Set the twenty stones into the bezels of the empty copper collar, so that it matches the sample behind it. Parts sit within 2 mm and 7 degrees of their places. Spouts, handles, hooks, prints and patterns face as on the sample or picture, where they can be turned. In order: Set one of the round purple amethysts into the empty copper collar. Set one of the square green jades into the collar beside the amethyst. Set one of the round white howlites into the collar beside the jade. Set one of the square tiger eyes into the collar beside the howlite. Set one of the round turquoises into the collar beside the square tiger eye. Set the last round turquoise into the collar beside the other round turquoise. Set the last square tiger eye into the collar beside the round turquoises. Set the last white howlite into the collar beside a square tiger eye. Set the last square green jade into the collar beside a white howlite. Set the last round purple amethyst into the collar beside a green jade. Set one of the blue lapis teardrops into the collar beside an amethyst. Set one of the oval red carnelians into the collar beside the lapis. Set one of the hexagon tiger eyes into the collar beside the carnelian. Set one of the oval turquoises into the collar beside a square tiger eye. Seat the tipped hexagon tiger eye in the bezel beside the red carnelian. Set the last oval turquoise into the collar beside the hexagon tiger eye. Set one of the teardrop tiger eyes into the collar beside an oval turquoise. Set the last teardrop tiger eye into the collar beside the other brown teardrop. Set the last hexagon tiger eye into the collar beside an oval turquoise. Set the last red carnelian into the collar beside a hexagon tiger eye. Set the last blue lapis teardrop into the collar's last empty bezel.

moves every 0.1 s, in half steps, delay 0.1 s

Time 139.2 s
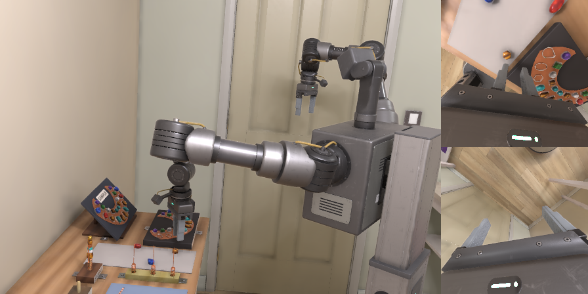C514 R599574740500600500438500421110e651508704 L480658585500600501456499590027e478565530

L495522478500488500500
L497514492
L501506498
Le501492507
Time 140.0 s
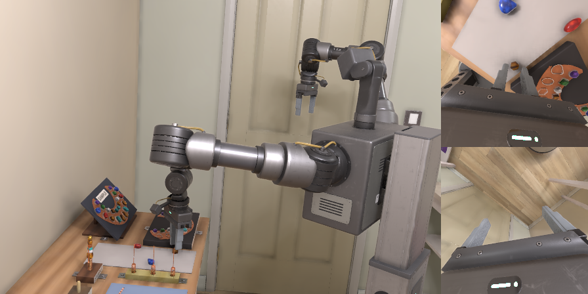C514 R599574740500600500438500421110e651508703 L479662580500600500449500586027e478568525

L500518500
L501520498
L500516500498502499500
L498510499
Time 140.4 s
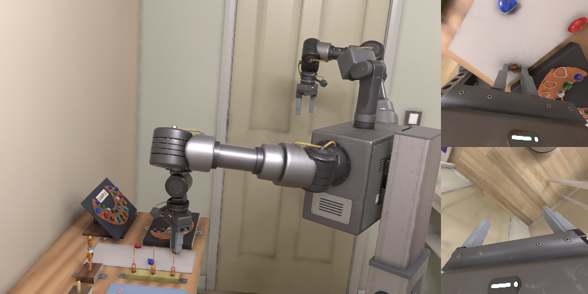C514 R599574740500600500438500421110e651508703 L479665580500600500449500586027e478569525

L500506500500500500500
hold
hold
hold
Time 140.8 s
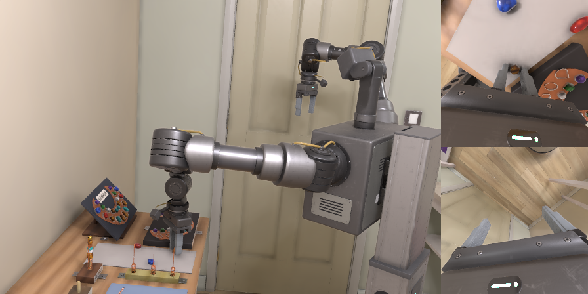C514 R599574740500600500438500421110e651508703 L479666580500600500450500586027e478570526

L500498500500500500473
hold
hold
L500500500
hold
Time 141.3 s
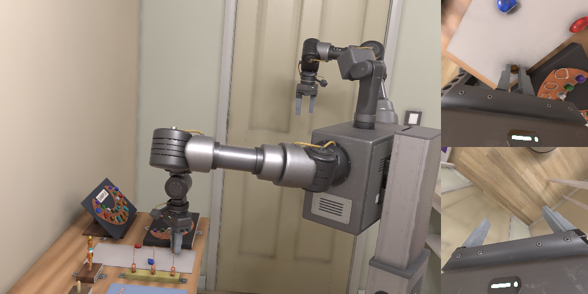C514 R599574740500600500438500421110e651508703 L479666580500600500450500586017e478570526

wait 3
L500484500
L499466506500502500500
L498452537500512500500
L497452572500524500500
